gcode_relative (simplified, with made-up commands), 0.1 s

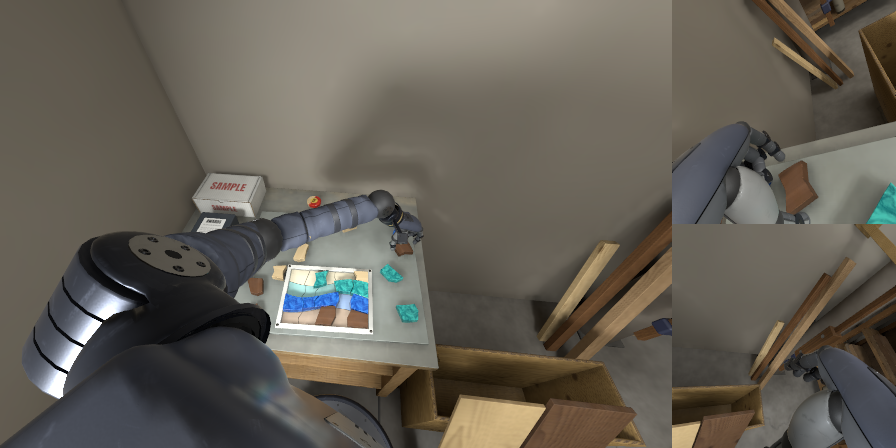R 488 -363 438, 0 0 -100, 100 0 0, 96, tips 15 -12 123, 21 106 124, 4 106 125, -13 107 122, -28 104 102. L 616 191 66, -1 0 -100, -84 55 0, 41, tips 15 -8 125, 15 -85 125, 7 -43 74, -10 -40 66, -21 -39 60. Head 40 50. Camera 110 49 735, 49 41 -77, 64 -77 0

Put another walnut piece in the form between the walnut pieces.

T2 G91 G1 X2.1 Y0.6 Z-0.3 A0.0 B0.0 C0.0 S41.0
